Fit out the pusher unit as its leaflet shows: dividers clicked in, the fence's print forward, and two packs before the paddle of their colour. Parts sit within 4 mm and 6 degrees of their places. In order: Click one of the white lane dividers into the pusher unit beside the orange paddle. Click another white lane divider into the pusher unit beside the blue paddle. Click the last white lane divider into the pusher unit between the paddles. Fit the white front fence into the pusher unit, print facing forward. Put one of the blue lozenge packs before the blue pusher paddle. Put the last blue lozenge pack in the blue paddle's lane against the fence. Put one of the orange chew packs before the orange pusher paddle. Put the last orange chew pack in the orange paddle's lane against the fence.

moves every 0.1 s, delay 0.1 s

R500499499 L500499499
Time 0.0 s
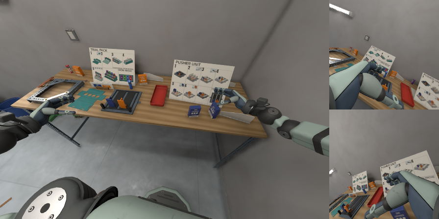C549 R564586347404519520519493598081t513490603i518589604m503590605r489590602e615549253 L406579326582525551552504415081t513510603i518411604m503411605r489410602e386565209

Re503505497
Re508512492
Re510517491
Re509517492
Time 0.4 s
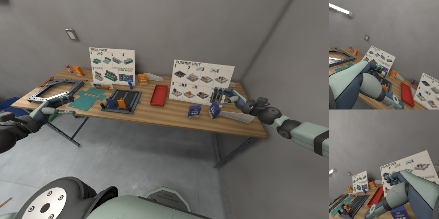C549 R564586347404519520519493598081t513490603i518589604m503590605r489590602e617551252 L406579326582525551552504414081t513510603i518411604m503411605r489410602e386565209

Re508518492
Re507517492
Re506517493
Re505517495
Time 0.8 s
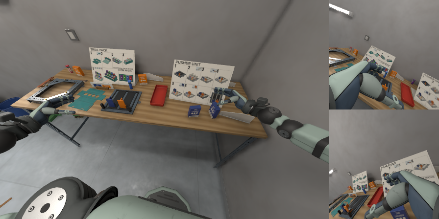C549 R564586347404519520519493598081t513490603i518589604m503590605r489590602e621559248 L406579326582525551552504415081t513510603i518411604m503411605r489410602e385565209

Re504517496
Re503516497
Re503516496
hold
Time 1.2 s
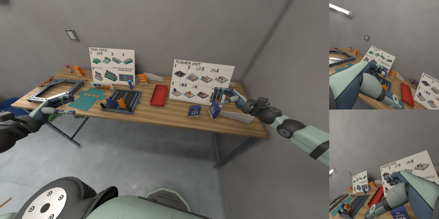C549 R563586347404519520519493598081t513490603i518589604m503590605r489590602e622566246 L406578326582525551552504414081t513510603i518411604m503411605r489410602e385565209

hold
hold
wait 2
Rr500495501
Ri501500500m501500500r500472498
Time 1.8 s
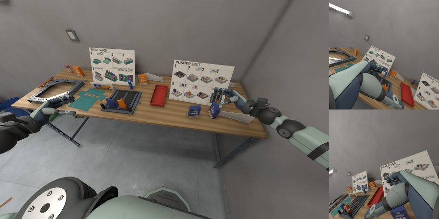C549 R564587347404519520519493598081t513490603i518589604m503590605r489589602e623569245 L406579326582525551552504415081t513510603i518411604m503411605r489410602e385565209

Ri502500500m502500500r501448478
Rr502453460
Rr501474458
Rr501493477
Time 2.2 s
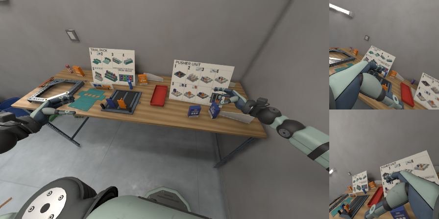C549 R564587347404519520519493598081t513490603i520589604m505590605r491534567e623569245 L406579326582525551552504415081t513510603i518411604m503411605r489410602e385565209

Rr501499492
Rr500500496
R502496499t500501500m500499500 L502494501
R507489501 L507484508
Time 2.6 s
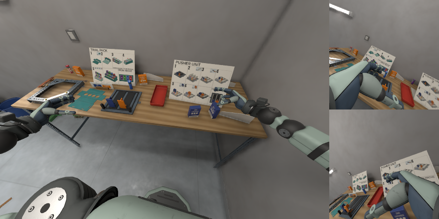C549 R564587347404519520519493598081t513489603i520589604m505590605r492533557e623569245 L406579326582525551552504415081t513510603i518411604m503411605r489410602e385565209

R515490504500500499500i500498501r500500499 L513478517499504504500
R526501507500501496500t500501501m500499500 L518481526496513512500
R534513510498502492500t500504501i500495501m500497500 L520487531494521520500
R536520511496503487500t500507502i500498501m500499501 L519492531495524524500
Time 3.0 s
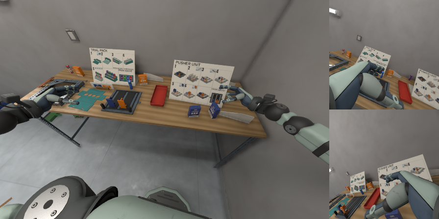C549 R572585350405524521520493598081t513490604i520587605m505588605r491534556e623567246 L412572335584538539539506408081t513510603i518411604m503411605r489410602e381561219

R531520509496503485500t500517503i500494502m500494501r500500498 L515495523497522521500
R520514504498503489500t500501500i500499500m500498500r500500499 L510497511499514513500
R511507500499502493500t500500499i500497499m500497499 L505497504501508508500
R508504499499501494500i500499499m500497499r500500501 L503497502501506506500
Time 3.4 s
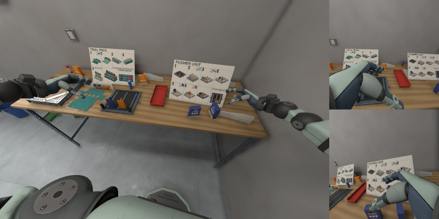C549 R584594353412542523522494597072t512498605i520582606m505584606r491534555e622564246 L418571343578561513510509401081t513510603i518411604m503411605r489410602e378553239

R508505501498501494500t500498499i500498499m500496499 L504498503501506506500
R508507503498502494500t500499499m500497500 L505499505501506507500
R508507503499502494500t500501500i500498500m500498500 L503499506501505506500e505486511
R508506502499501494500t500518501i500491501m500490500r500500498 L500498506501505505500e515462506
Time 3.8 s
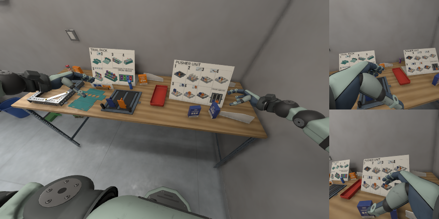C549 R587596354416549524524494597070t513497605i519580605m505580605r491534555e621563247 L419571345573567508501511401081t513510603i518411604m503411605r489410602e378551244

R509507501498501493500t500502500i500497500m500497500r500501500 L504497505501507507500e527442509
R513509502497502491500t500500499i500498500m500497500r500500501 L510497506502512512500e536438522
R517513504496503488500t500494499r500500501 L513499509503515514500e539450533
R518516506495504486500t500507500i500495500m500493500r500500499 L513500512504516514500e537463538
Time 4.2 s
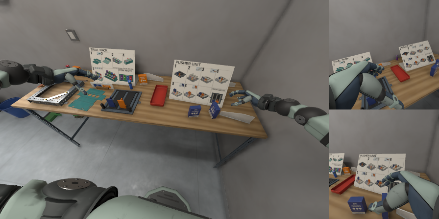C549 R592601356423560524526495597060t512503605i520575605m505575605r491534556e620561250 L421570348564577500486512402081t513510603i518411604m503411605r489410602e389530250

R520519507494504483500t500501500i500498500m500498500r501500500e493493513 L513500514506519517500e538473542
R523522508493505480500t500503500i500496500m500496500r500500501 L514499515510523520500e539480544
R527525509491506478500t500502499i500496500m500495500r500500501 L515500515512525520500e535489541
R529525509491505478500m500495500 L510500509509517513500e520497526
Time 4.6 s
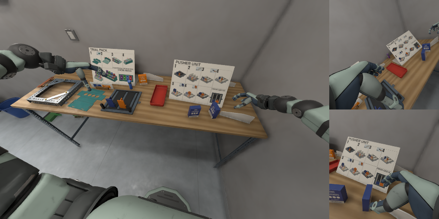C549 R602611359444580521531497595054t512505605i519572605m505571605r492534556e617558254 L425571354539592494453514413081t513510603i518411604m503411605r489410602e406517267

R520517506494503485500t500503500i500495500 L503500502504507505500
R506506500498502494500i501500500 L499499498
Rt501513499i500494499m500494499r500500498
Rt500501500i500499500m500499500r500500499
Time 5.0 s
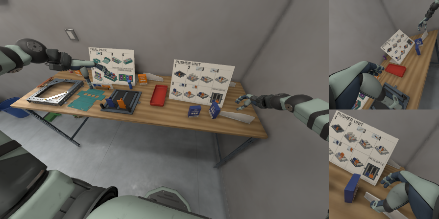C549 R610617361460590517534498594046t513509605i520568605m505567605r492534556e613555261 L427571356531595495443515419081t513510603i518411604m503411605r489410602e411515273

Rt500501500
Rr500500501
hold
Rm500501500 L498498498501500500500
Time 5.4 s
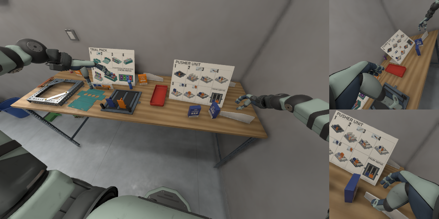C549 R610617361460590517535498594041t513512605i520566605m505566605r492534555e612555261 L427571356531595495443515419081t513510603i518411604m503411605r489410602e411515273

L494496498503499499500
L489494498504498498500
L485492498505496497500
R500499499 L481491498506495496500e484507488
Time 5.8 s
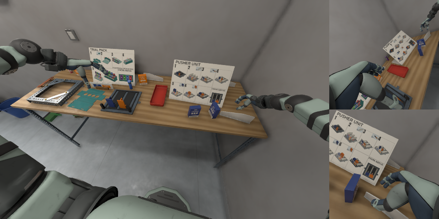C549 R610617361460590517535498594042t513512605i520566605m505566605r492534556e612555261 L423569356533594500445519419081t513510603i518411604m503411605r489410602e409516272

L477490498507495495500e479510484
L473490497509494494500e477512483
L471491497510493494500e478514482
L471493497510493493500e476518482
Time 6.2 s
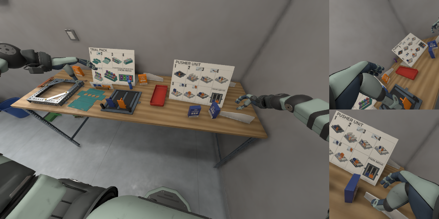C549 R610617361460590517535498594042t513512605i520566605m505566605r492534556e613555261 L413565356540590514455533417081t513510603i518411604m503411605r489410602e401519264

L471495497510493492500e475522482
L472498497510493491500e474526483
L474502499510494491500e475531485
L479504501510495491500e477534488
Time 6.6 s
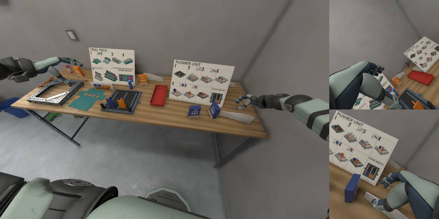C549 R610617361460590517535498594042t513512605i520566605m505566605r492534556e613556261 L401564356549581532469550420081t513510603i518411604m503411605r489410602e390529256

L484507504510495491500e479536491
L491510507509496491500e481539495
L497511510507497491500e484540500
L505511513506498492500e488538505
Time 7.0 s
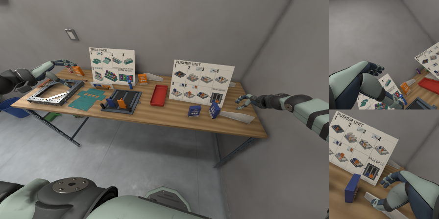C549 R610617361460590517535498594042t513512605i520566605m505566605r492534556e613555261 L396567360557568546482565426081t513510603i518411604m503411605r489410602e381545251

L513510516505499493500e491537510
L521508518505501494500e494535516
L528504518504502496500e498528517
L533502517502503498500e500525521
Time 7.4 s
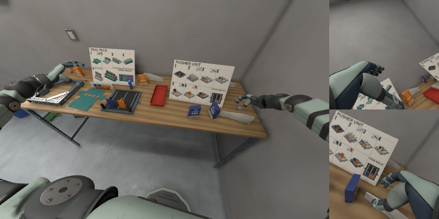C549 R610617361460590517535498594042t513512605i520566605m505566605r492534556e613556261 L403571368563559550489572431081t513510603i518411604m503411605r489410602e377561255

L535500515500503500500e502520522
L535498513499502502500e503514521
L535498509498502505500e504510521
L534496506498503507500
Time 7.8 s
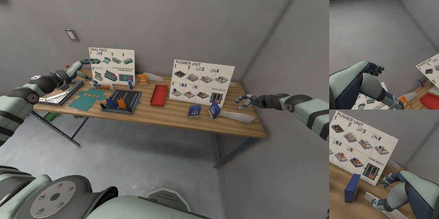C549 R610617361460590517535498594042t513512605i520566605m505566605r492534556e613555261 L418571374565560548485571431081t513510603i518411604m503411605r489410602e377569263

L533495504499504508500
L532493502500504509500e507502520
Re498499503 L530492499500504510500e507497518
L527491497500504510500e507496516
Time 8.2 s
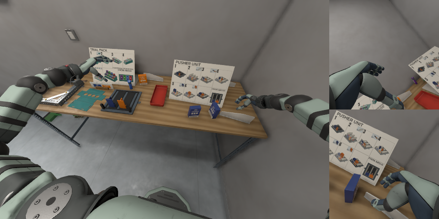C549 R610617361460590517535498594042t513512605i520566605m505566605r492534556e613556261 L431570376559568543472567432081t513510603i518411604m503410605r489410602e380572271

L523491496501503510500e508495514
L519492495501503510500
L516492495501502509500
L513494495501502508500
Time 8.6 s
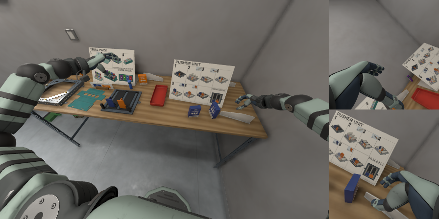C549 R610617361460590517535498594042t513512605i520566605m505566605r492534556e612555261 L440566375550576541459563434081t513510603i518411604m503410605r489410602e382569277

L509495496501502506500
L507495497501501504500
L504496497501500503500
hold
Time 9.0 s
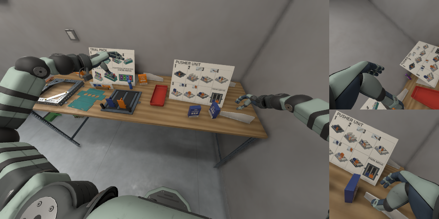C549 R610617361460590517535498594042t513512605i520566605m505566605r492534556e612555261 L444565374544579542452560436081t513510603i518411604m503410605r489410602e384567280

hold
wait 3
L501499498
hold
L500499498
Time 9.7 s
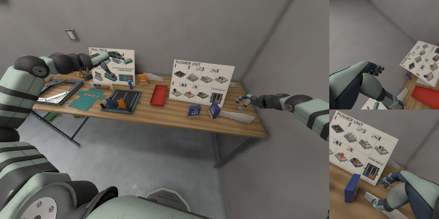C549 R610617361460590517535498594042t513512605i520566605m505566605r492534556e612555261 L444564374544580542452560436081t513510603i518411604m503411605r489410602e384567280

hold
L500499498
R502498499t500502500i500498500m500498500
R508491501t500505500i500495500m500495500
R515491504499500497500t500505500
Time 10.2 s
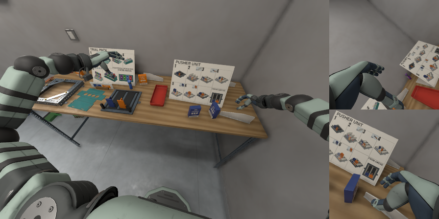C549 R611616361460590517535498594040t513513605i520565605m505565605r492534556e612555261 L444564373544580542452560436081t513510603i518411604m503411605r489410602e384567280

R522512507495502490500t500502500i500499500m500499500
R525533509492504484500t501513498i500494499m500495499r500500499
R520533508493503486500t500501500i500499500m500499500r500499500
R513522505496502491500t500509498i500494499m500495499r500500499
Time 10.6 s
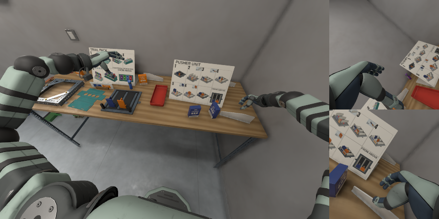C549 R621624364475596510537500593026t513521604i520560605m505560605r492534555e607557269 L444564373544580542452560436081t513510603i518411604m503411605r489410602e384567280

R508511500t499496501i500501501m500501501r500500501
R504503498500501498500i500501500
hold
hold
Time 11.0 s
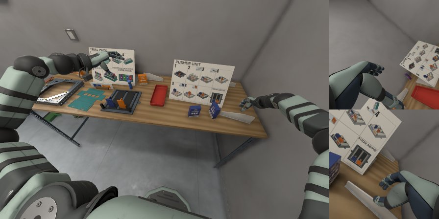C549 R624628365481598508539500592029t512519605i520560605m505561605r492534556e604560273 L444564373544580542452560436081t513510603i518411604m503410605r489410602e384567280

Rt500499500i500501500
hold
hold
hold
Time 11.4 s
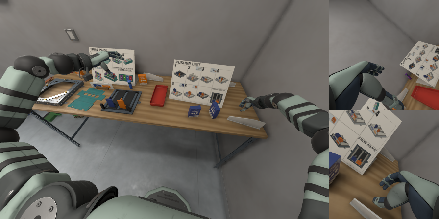C549 R624628365481598508539500592030t512518605i520561605m505561606r492534556e604560273 L444564373544580542452560436081t513510603i518411604m503410605r489410602e384567280

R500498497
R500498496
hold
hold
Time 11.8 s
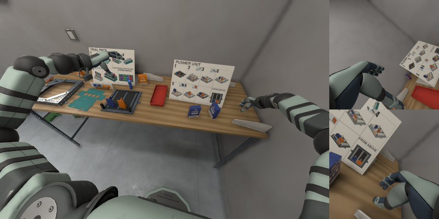C549 R624628365481598508539500592030t512518605i520561605m505561606r492534556e604559273 L444564373544580542452560436081t513510603i518411604m503411605r489410602e384567280

hold
R511500488
R522501476
R531501468
R534501466
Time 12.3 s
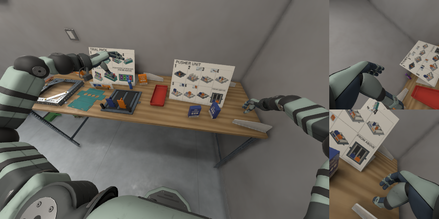C549 R629628360481598508539500592030t512518605i520561605m505561606r492534556e608559268 L444565373544580542452560436081t513510603i518411604m503410605r489410602e384567280

R529501471500501500500
R519500480
R509499490
hold
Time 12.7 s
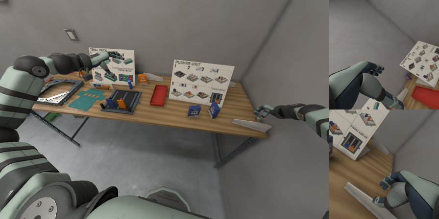C549 R640629348481598508540500592030t512518605i520561605m505561606r492534556e614558259 L444564373544580542452560436081t513510603i518411604m503411605r489410602e384567281

R500499498
hold
hold
hold
R500509499
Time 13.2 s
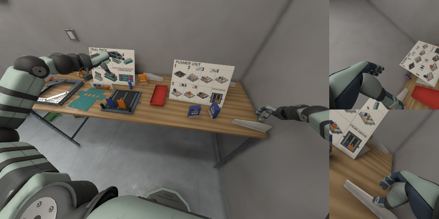C549 R641629348481598508540500592030t512518605i520561605m505561606r492534556e614558259 L444564373544580542452560436081t513510603i518411604m503411605r489410602e384567280

R501519500500500501500t500502500i500499500m500498500
R501525500t501504499m500498499r500500499
R500526500t501508499i500497500m500496499r500500498
R500525500t500503500m500497500r500500499
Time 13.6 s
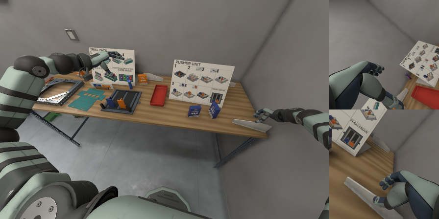C549 R641636348480598508540501592027t512520605i520560605m505559605r492534556e614562261 L444564373544580542452560436081t513510603i518411604m503410605r489410602e384567280

R500522499t500503500i500495500m500496500
R500516498t500502500i500495500m500496500r500500501
R500511498t500503500i500495500m500495500
R499506498t500503500i500495500m500496500
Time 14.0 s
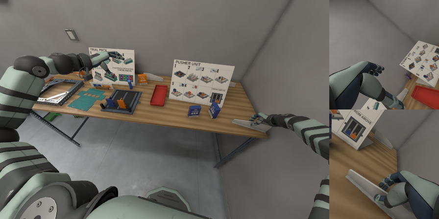C549 R641645348480598508540500592018t513524604i520555605m505555605r492534555e613568263 L444564373544580542452560436081t513510603i518411604m503411605r489410602e384567280

Rt500503500i500495500m500496500
Rt500504500i500495500m500495500
Ri500495500
Rt499504500i500495500m500495500
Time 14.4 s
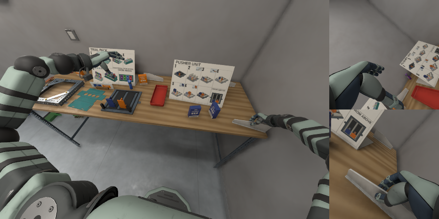C549 R642646349481598509540500592009t513528604i520549605m505550605r492534553e614569264 L444564374544580542452560436081t513510603i518411604m503411605r489410602e384567281

Rt499499500i500495500m500495500
Ri500495500m500495500
Rt500503499i500499499m500500499
Rt501509497i499498498m500499498r500500501
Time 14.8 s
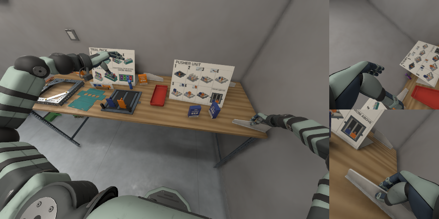C549 R642646349481598509540500592003t513528605i520544606m505544605r492534553e614569264 L444564374544580542452560436081t513510603i518411604m503411605r489410602e384567281

Rt501513496i498495497m500497497r500501499
Rt501514496r500500498
Rt501513496r500501498
R500501498r500501498
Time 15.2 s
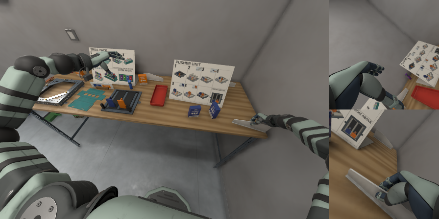C549 R642646349481598508540500592000t513530604i519543605m505543603r492535551e614569264 L444564374544580542452560436081t513510603i518411604m503411605r489410602e384567281

R499485496e504492493
R496466493501501500500r500501498
R487451482501505500500t501509497
R478447469500511501500t500506498i499496498r500500498
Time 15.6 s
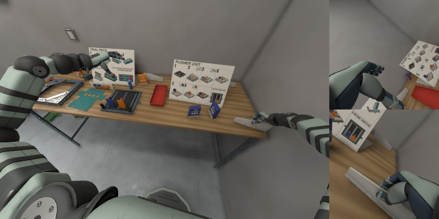C549 R640640347481598509540500592000t513532604i519544605m505544604r492536549e615564259 L444565373544580542452560436081t513510603i518411604m503410605r489410602e384567280

R472448461499517501500t501507498
R470452459498521502500t501509497i499495498
R470458461499521502500t501510497m499495498
R473465465499518501500t501511496e501488477
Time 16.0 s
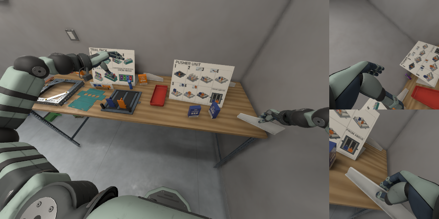C549 R629618333482597513560501580000t512532604i519544605m505544604r492536547e620550241 L444564373544580542452560436081t513510603i518411604m503410605r489410602e384567281

R480475472499512501500i499494498
R487484480499506501500
R493492489499503501500
Rt500508497i499495498
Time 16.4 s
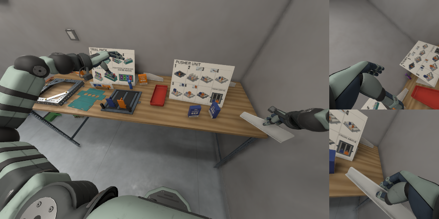C549 R620607321483597516574502568000t513532604i520544605m505544604r492536547e621546232 L444564374544580542452560436081t513510603i518411604m503411605r489410602e384567281

Rt500507498i499496498m500496498
R500499499
Ri499497499
B503503502
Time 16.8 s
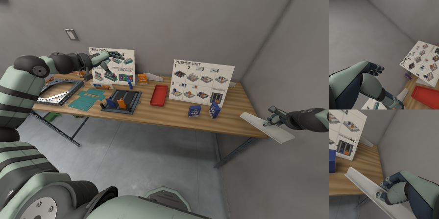C549 R620606321483597515575503567000t512531604i520544605m505544604r492536547e621546232 L444564374544580542452560436081t513510603i518411604m503411605r489410602e384567281

B507509506
B512516510
B518522514
B523529518
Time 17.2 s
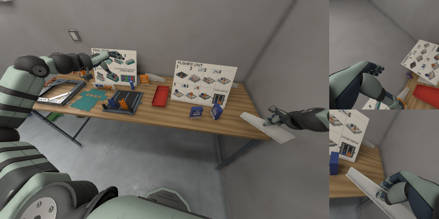C549 R619606321482597516574503567000t512531604i520544605m505544604r492536547e619546233 L444564374543580542452560436081t513510603i518411604m503411605r489410602e383567282

B526534521
B530539524
R498498498500500499500 B534544527
B537548530
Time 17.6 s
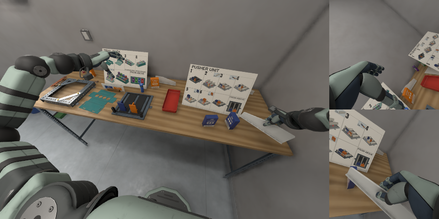C549 R620606321483597515574503567000t512531604i520544605m505544604r492536547e620545232 L444564374543580542452560436081t513510603i518411604m503411605r489410602e384567281

B538550531
R499499499 B541554534
B542556535
B543557535
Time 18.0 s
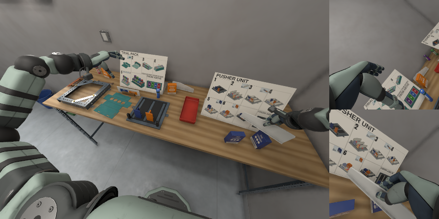C549 R620606321483597515574502567000t512531604i520544605m505544604r492536547e620545232 L444564374543580542452560436081t513510603i518411604m503410605r489410602e383567281

B542556534
B542556535
B541553533
B540551532
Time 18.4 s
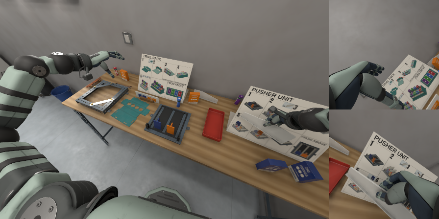C549 R620606320484597515574502567000t512531604i520544605m505544604r492536547e621545231 L444564373544580542452560436081t513510603i518411604m503411605r489410602e384567280

B537548530
B534545528
B530540525
B527535522
